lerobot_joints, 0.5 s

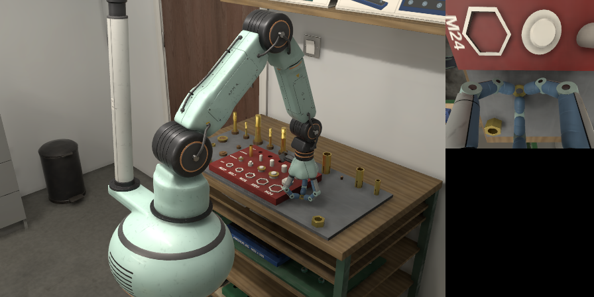R joints 6 36 119 2 19 21, 418 -45 849, 1 0 -100, 88 -48 1, 18, tips 0 -17 132, 15 8 132, -14 8 132. Torso joints 310. Base. Camera -627 -891 1681, 58 69 -44, 76 -65 -3
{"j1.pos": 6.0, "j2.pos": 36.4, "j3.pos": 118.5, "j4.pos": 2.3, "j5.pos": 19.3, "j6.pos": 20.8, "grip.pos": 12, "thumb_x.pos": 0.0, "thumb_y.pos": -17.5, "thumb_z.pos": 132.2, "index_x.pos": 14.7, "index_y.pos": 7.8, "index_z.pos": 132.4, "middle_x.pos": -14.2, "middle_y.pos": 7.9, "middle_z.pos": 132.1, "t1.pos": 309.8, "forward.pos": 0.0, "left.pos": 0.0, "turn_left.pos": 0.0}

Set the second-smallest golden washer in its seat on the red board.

{"j1.pos": -5.2, "j2.pos": 31.3, "j3.pos": 117.9, "j4.pos": -1.4, "j5.pos": 25.2, "j6.pos": 24.7, "grip.pos": 2, "thumb_x.pos": 0.0, "thumb_y.pos": -15.5, "thumb_z.pos": 130.8, "index_x.pos": 10.0, "index_y.pos": 6.0, "index_z.pos": 129.7, "middle_x.pos": -10.0, "middle_y.pos": 6.0, "middle_z.pos": 129.6, "t1.pos": 309.9, "forward.pos": 0.0, "left.pos": 0.0, "turn_left.pos": 0.0}
